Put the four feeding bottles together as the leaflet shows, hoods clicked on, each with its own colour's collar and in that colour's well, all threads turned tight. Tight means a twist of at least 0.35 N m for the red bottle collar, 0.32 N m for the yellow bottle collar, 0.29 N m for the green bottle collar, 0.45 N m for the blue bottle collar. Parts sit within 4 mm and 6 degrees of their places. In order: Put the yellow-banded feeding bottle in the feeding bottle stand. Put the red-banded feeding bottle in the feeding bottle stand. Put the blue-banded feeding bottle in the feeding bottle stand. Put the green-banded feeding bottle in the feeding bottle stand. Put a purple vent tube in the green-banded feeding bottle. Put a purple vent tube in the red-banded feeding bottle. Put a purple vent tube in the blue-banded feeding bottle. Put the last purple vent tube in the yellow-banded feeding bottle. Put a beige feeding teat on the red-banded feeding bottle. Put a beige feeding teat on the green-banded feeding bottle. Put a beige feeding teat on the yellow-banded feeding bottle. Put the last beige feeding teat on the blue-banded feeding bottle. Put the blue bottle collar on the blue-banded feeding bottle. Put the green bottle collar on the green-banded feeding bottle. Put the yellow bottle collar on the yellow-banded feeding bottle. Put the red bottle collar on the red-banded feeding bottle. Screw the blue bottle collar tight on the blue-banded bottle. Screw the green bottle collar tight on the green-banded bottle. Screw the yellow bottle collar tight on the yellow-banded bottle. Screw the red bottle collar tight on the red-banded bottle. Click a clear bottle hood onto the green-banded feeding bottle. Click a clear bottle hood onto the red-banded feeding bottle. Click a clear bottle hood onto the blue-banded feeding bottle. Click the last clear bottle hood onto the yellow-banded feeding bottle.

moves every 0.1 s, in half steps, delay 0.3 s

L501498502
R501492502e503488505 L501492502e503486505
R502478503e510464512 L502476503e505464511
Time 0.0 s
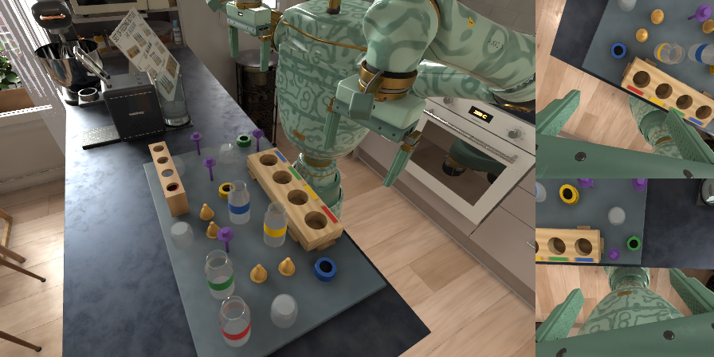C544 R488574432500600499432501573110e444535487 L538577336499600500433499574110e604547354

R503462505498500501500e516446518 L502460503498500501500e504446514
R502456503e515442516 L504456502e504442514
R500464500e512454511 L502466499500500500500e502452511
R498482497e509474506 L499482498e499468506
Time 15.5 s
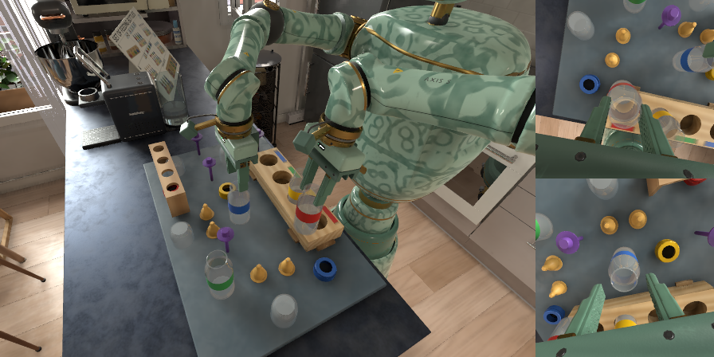C544 R485610357500600499454501589054e498550429 L525601342482598491454500589036e586534298

hold
hold
hold
R502518501 L504506500501500498500
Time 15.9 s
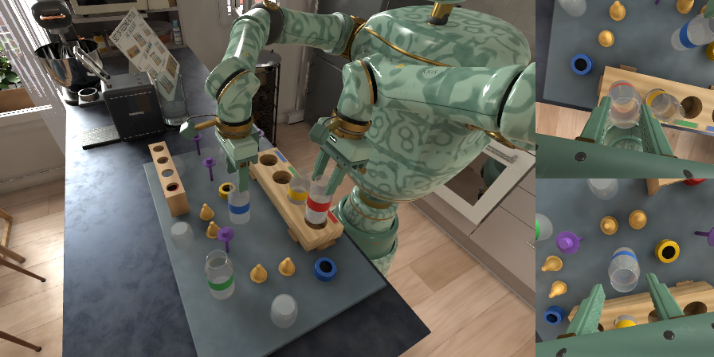C544 R485610357500600499454501589054e498550429 L530604350482598491454500589036e584532300

R503538499501500498500 L506514501
R503540499 L506522501
R503528499 L503528499
R502516501 L502534501
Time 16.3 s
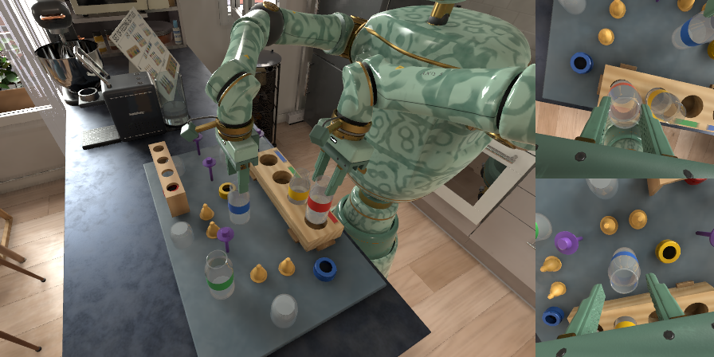C544 R485612357500600499454501589054e498550429 L531605350483598492454499589036e584533300

R502508501500500500471 L501538503
L502532501
R500500500 L502522501
L502510501
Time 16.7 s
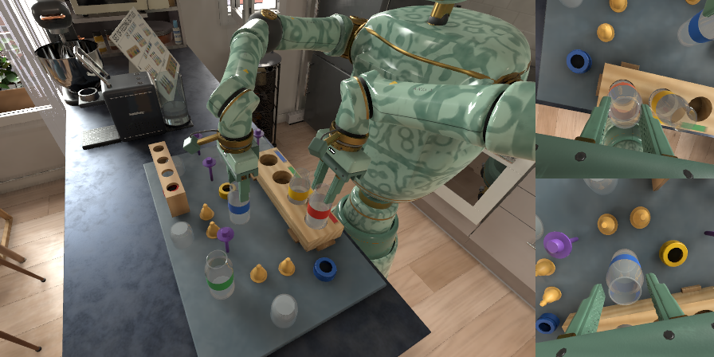C544 R486618357501600499454501589054e497554428 L531612350483598492454499589036e582536299

hold
L500500500
hold
hold
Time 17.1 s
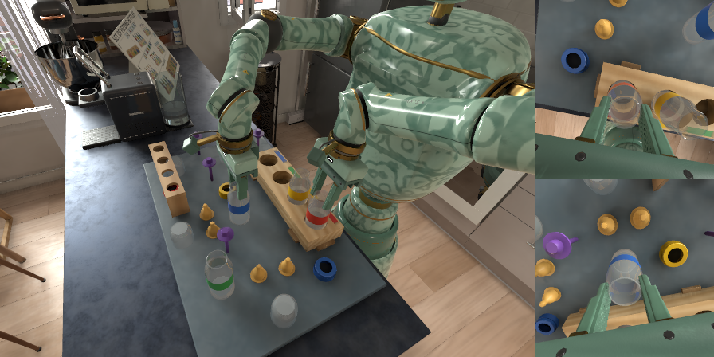C544 R486618357501600499454501589037e497554428 L531616350483598492454499589036e580539298

hold
L502498501500500500514
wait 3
R503486506 L500486500
R506464514 L500462500
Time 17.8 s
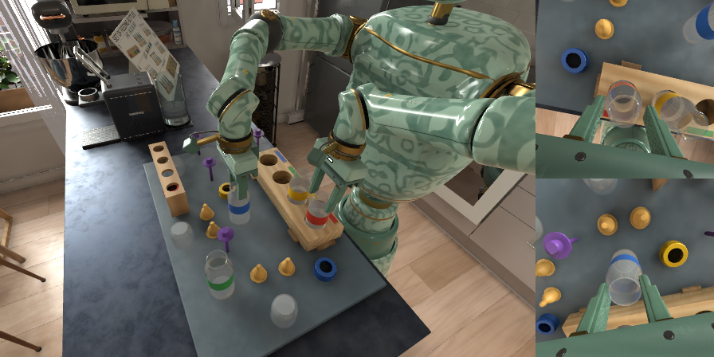C544 R486618357501600499454501589037e497554428 L531616350483598492454499589050e581539298

R514446534 L489440492
R525442565e475462570 L469430477
R533452587 L445442462
R537466598 L428468449
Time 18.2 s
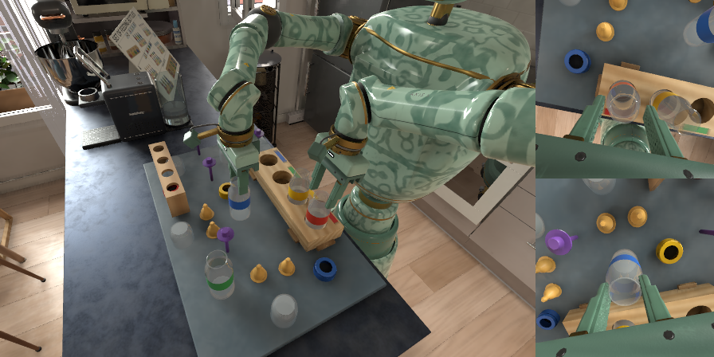C544 R486613359501600499454501589037e497552429 L531611350483598492455499589050e582537299

R539478602 L419494439500500500504
R541482603 L416506436
R539484602502500496500 L415512438
R539490602 L415512438497500501500
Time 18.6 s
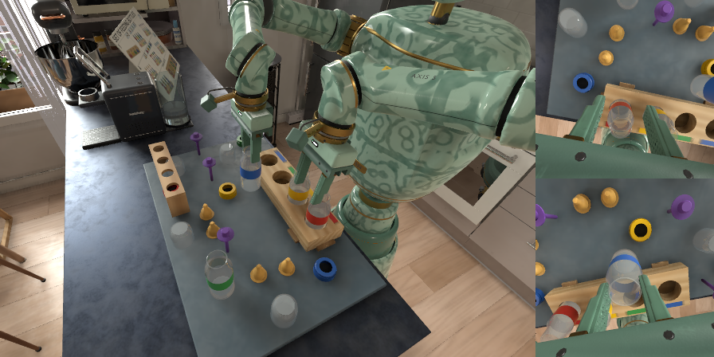C544 R493604377500600498454501589037e491545446 L519601341483598493455499589050e583534299

R533502587 L415512438
R526514563 L415514438
R515518535 L419516439
L421518440
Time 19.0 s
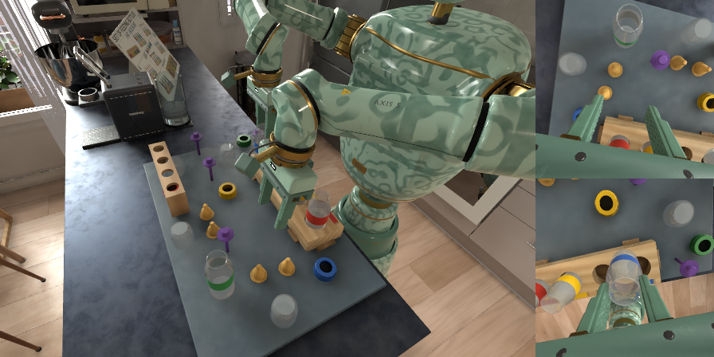C544 R501602397500600498453502588037e489542466 L501603328484598493454499589054e576541301

R503502504 L433520451
L451522465
L471518478
hold
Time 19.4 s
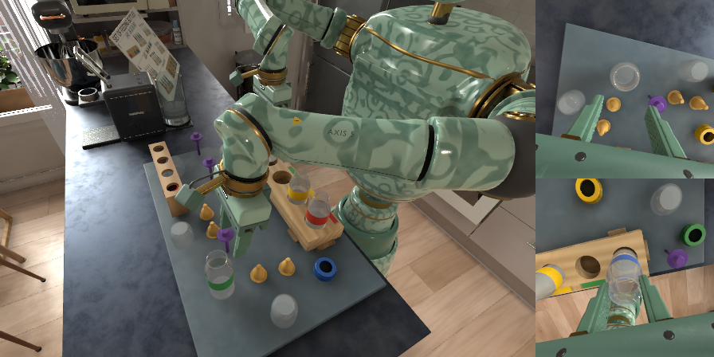C544 R503605404501600499454501589037e489544474 L484606316484598493454499589054e566548306

hold
hold
R499506502 L501520503
R499512502499500502500 L500538504
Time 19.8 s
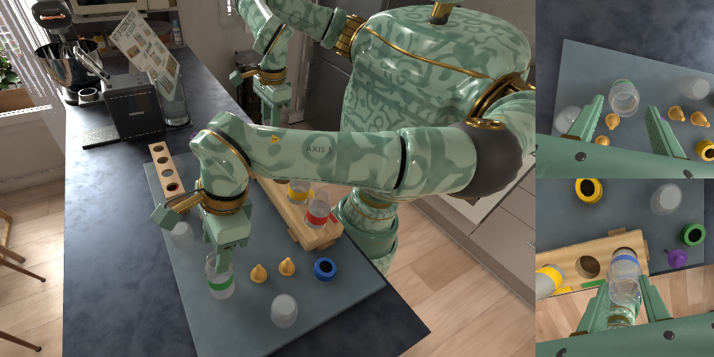C544 R503605404501600499454501589037e489544474 L479609312483598493454499589054e560553311

R502520501 L501540503
R502526501 L500528500
R504534502 L500516500
R502538501 L502508501500498500470
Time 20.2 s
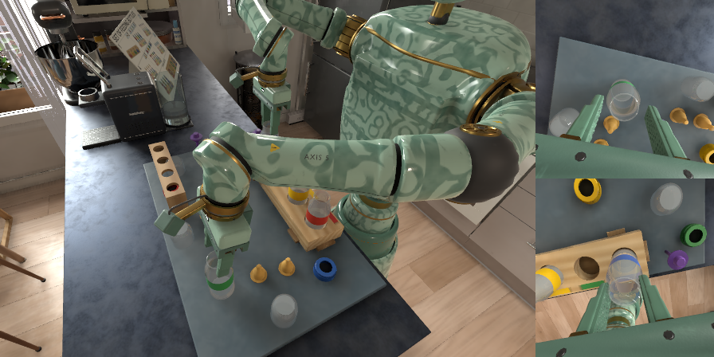C544 R503607404500600499454501589037e489545474 L479614312483598492454499589054e560555310

R502534501
R502522501
R500510500
hold
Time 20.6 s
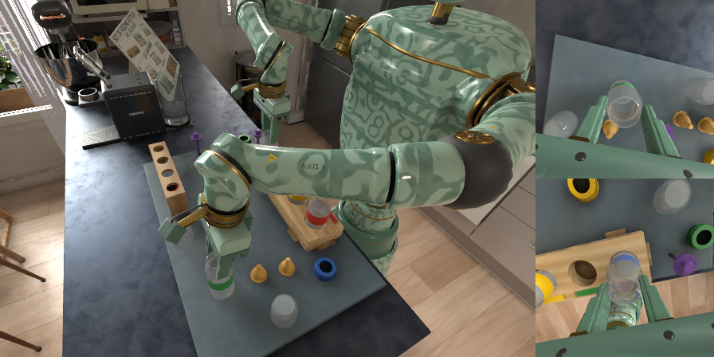C544 R503614404500600499454501589037e488548474 L479618312483598492454499589037e560557310

L500500500
hold
hold
R500502500500500500513
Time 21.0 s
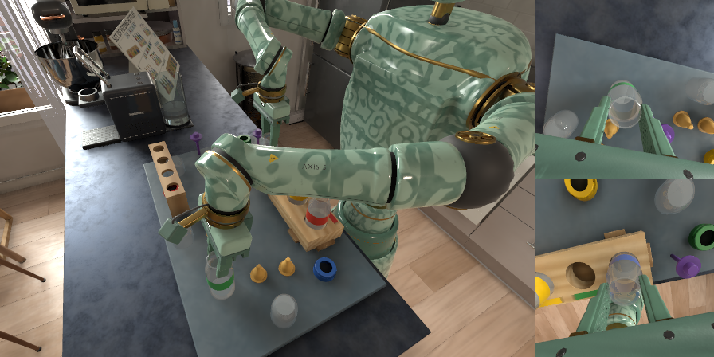C544 R503616404500600499454501589037e487550473 L479618312483598492454499589037e560557310

hold
hold
R502500501
R502494501 L500496500
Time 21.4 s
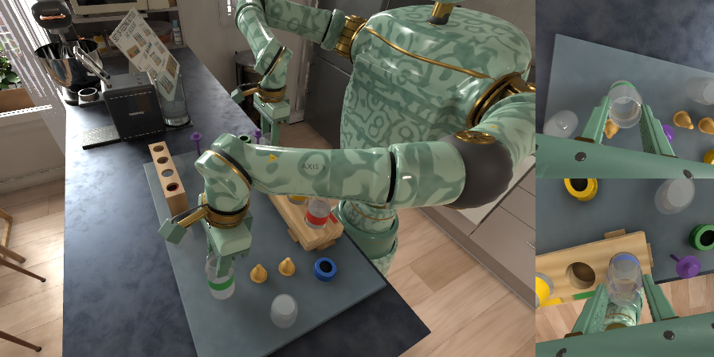C544 R503616404500600499454501589050e487550473 L479618312483598492454499589037e560557310

R500470500 L500474500
R495444502 L500446500
R470430509500504500500 L501416503
R443436518500510500500 L504402509
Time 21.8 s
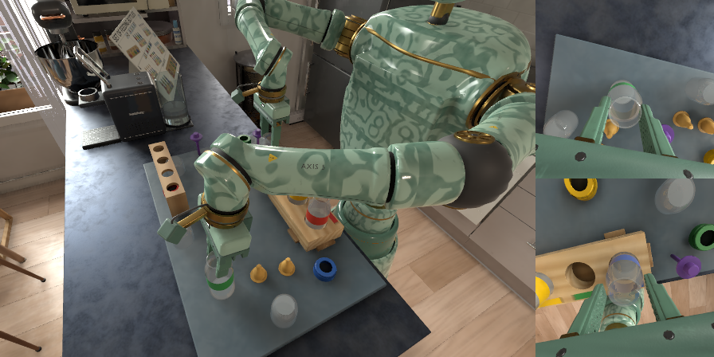C544 R503615404500600499454501589050e487550473 L479617312483598492454499589037e560557310

R415466525500514500500e509484521 L513406532e511442508
R400502531500516500484e502510530 L522424557e518442505
R395524533500516500500 L534450577e521452499
R392532534499518502500 L540472591e520456501
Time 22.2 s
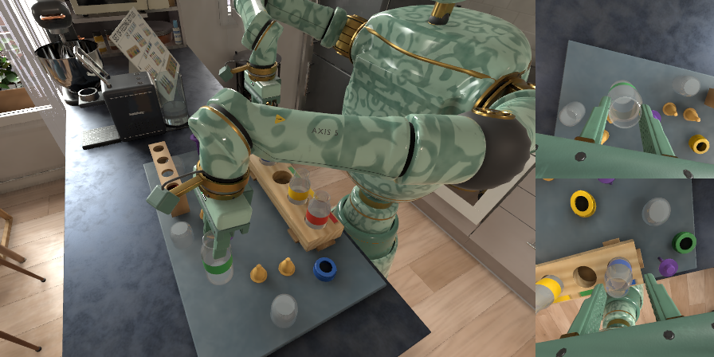C544 R495603406500600499458501591050e489544477 L479600313483598492454499589037e560550311

R393534532501518503500 L543490599e513466505
R394534530501516503500 L543496599e509470509
R397536529501516503500 L544498602
R404538529501514503500 L544498602
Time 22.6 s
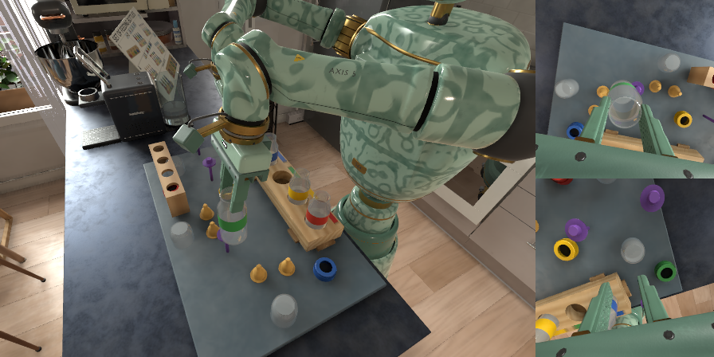C544 R473607413501600498469502595034e489547483 L486591330483598491454500589037e564540312

R425536522501512503500 L544496602
R450534517501508503500 L545498600502500501500
R476520508 L545498600
L546500603
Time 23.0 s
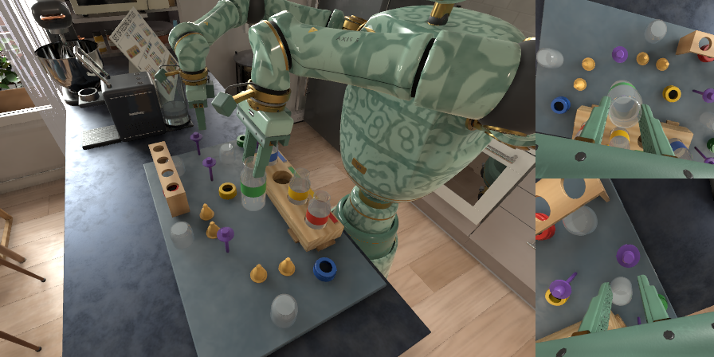C544 R452615418501600499479501598034e488551481 L495590350483598491454500589037e565533315

L545504600
L543516595
L535538579
L527558561
